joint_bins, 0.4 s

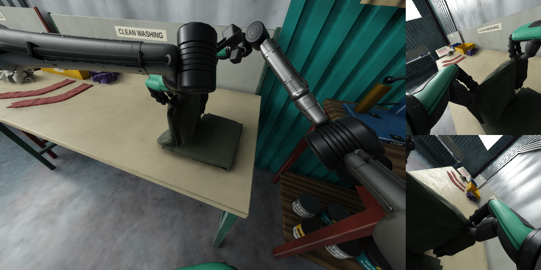R joints 83 27 -39 70 82 -62 -36, 708 -86 1053, 37 28 -88, 43 79 43, 4, tips 18 32 125, 23 50 125, 4 51 126, -13 47 121, -28 88 110. L joints 124 20 -95 111 53 -105 129, 537 2 1053, 48 -8 -87, -71 -62 -33, 4, tips 12 -31 125, 24 -49 125, 6 -51 127, -13 -48 122, -27 -49 109. Torso joints 184. Base. Head -9 32. Camera 176 -14 1234, 72 -13 -68, -15 -99 3

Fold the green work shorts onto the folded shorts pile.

114 140 132 141 132 131 123 0 128 128 128 128 128 128 128 128 128 128 128 128 128 128 128 135 114 112 127 135 135 148 0 128 128 128 128 128 128 128 128 128 128 128 128 128 128 128 127 128 128 128 128 128
